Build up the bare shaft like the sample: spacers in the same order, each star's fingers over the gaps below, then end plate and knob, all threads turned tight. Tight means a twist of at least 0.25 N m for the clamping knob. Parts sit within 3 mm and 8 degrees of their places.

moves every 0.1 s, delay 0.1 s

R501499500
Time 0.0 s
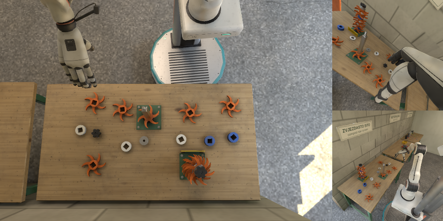C580 R419720337500600501508501400136t521485675i530648677m506649678r482650673l460647646e501618403

B499497500
B498490500
B496480501
B493469502
R499500501 B491460502
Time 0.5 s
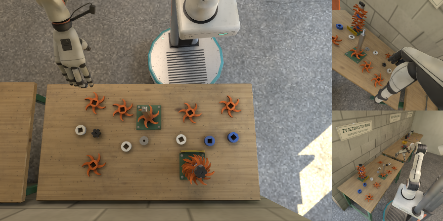C580 R413720338500600501509501400136t521485675i530648677m506649678r482650673l460647646e497618404

B489453502
B488446502
B487441503
B486436503
B485435503
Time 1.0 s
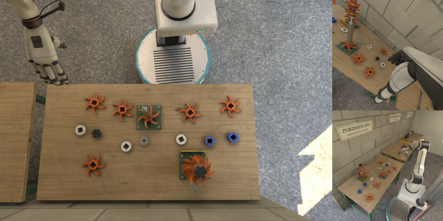C580 R381720341500600501510501400136t521485675i530648677m506649678r482650673l460647646e463618408

B485434503
B486436503
B486438503
B487443503
B488448503
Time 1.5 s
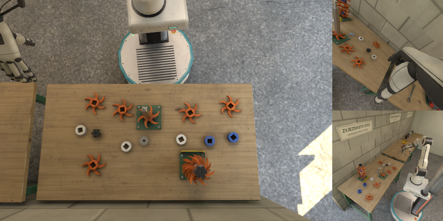C580 R350720343501600501511501401136t521485675i530648677m506649678r482650673l460647646e435618411

B490455502
B492463501
B494473501
B496483501
B498493500
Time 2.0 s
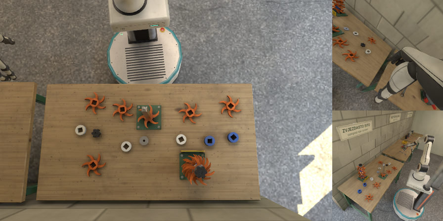C580 R330720345501600501511501401136t521485675i530648677m506649678r482650673l460647646e412618413

hold
hold
hold
hold
Rm500499500
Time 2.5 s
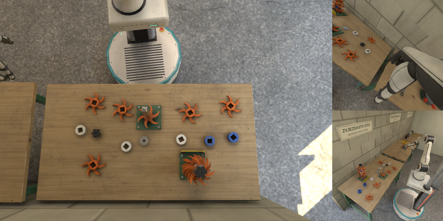C580 R329720345500600501511501401136t521485675i530648677m506649678r482650673l460647646e410618413

Ri498500500m500483501r500491501l500499501
Ri495500500m500438481r500454496l502475509
Ri493500499m502420447r502415462l507431500
Ri494500499m503441437r503426433l510413463
Rm502478456r502464432l506443435
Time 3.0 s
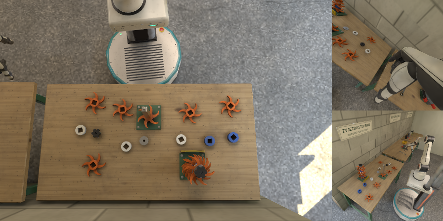C580 R329720345500600501511501401104t521484675i524648676m507572640r484575650l465592652e410618413

Rm501495483r501492467l502482444
Rm501499491r501499492l500501475
Rr501500497l501500497
Rr501500497l501500497
Rr500500497l501500497
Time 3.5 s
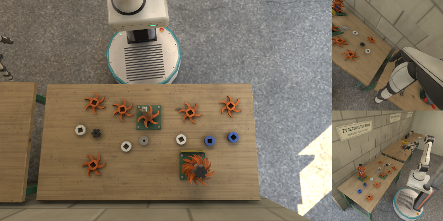C580 R329720345500600501511501401100t521484675i522648676m509561606r486557597l470555588e410618413

Rr500500497
Rl500501499
hold
R502499500t500502500i500493502r500500499
R510498498t500507501i500486502
R521496494500501499500t500512501i500483501
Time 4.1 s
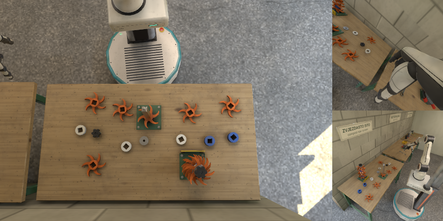C580 R330720345501600501511501401092t521488676i522640678m509561606r486557594l470556584e411617413

R535495489500502498500t500515501i500487500
R545494486500502497500t500513500i500488500
R550493485500502497500t500512500i500488500
R552492484500502497500t500512500i500494500
R552493484500502497500t500502500i500498500
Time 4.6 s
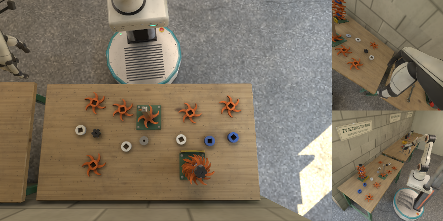C580 R351717338504600501508500400063t522507677i522620678m509561606r486557594l470556584e422612415

R552493485500502497500t500513500i500487500m500500497r500501497l500500498
R552493485500502497500t500502500i500498500m500500499r500500499l501500500
R551493485500502496500t500504500
R551493484500502496500r500500501l500500501
R551493484500502496500
